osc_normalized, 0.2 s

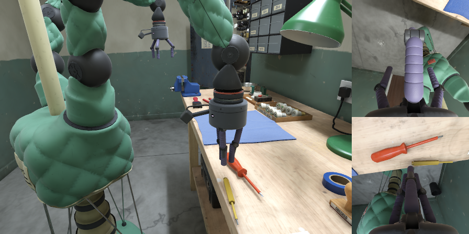R 146 -559 65, 0 0 -100, -36 -93 0, 14. L 495 -4 274, 0 0 -100, 0 -100 0, 102. Camera -242 -755 331, 69 63 -34, 66 -75 -5

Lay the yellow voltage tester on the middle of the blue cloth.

[0.002, 0.000, -0.003, 0.003, 0.003, 0.000, 0.10, 0.000, 0.000, 0.000, 0.000, 0.000, 0.000, -1.00]
